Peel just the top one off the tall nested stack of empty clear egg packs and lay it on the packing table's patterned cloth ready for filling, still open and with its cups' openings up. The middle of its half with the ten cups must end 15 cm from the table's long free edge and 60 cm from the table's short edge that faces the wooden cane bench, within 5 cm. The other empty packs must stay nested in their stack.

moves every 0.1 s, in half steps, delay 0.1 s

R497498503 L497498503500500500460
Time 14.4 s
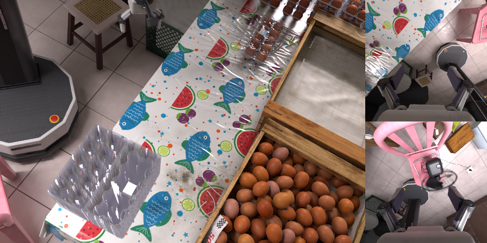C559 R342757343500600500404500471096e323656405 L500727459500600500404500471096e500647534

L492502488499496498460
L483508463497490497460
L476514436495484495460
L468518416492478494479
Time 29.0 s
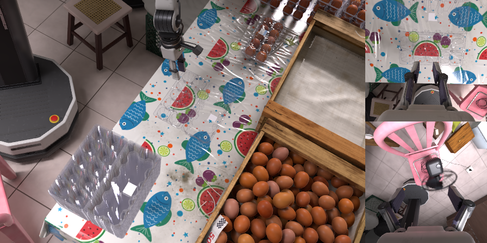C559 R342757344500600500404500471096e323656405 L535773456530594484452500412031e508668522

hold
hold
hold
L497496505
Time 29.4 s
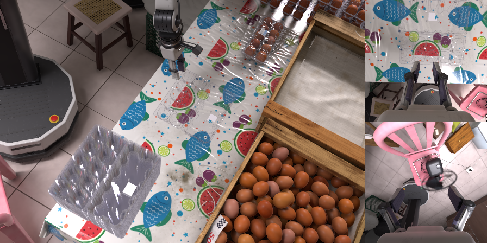C559 R342757343500600500404500471096e323656405 L535774456530594484452500412031e508668522

L497496505
hold
L497496503
hold
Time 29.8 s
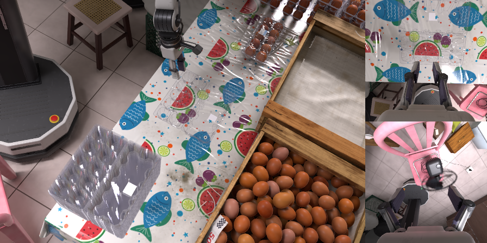C559 R342757343500600500404500471096e323656405 L535773457530594484452500412031e508668523

hold
hold
hold
hold
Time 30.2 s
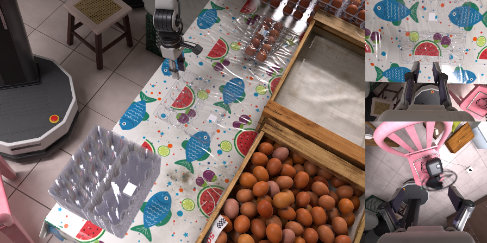C559 R342757343500600500404500471096e323656405 L535773456530594484452500412031e508668523

hold
hold
hold
hold
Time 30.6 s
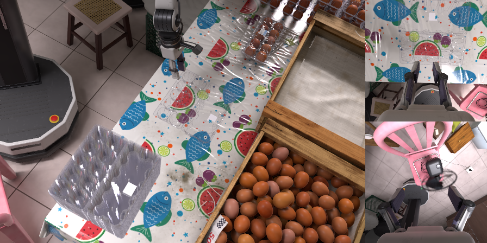C559 R342757343500600500404500471096e323656405 L535773457530594484452500412031e508668523

done
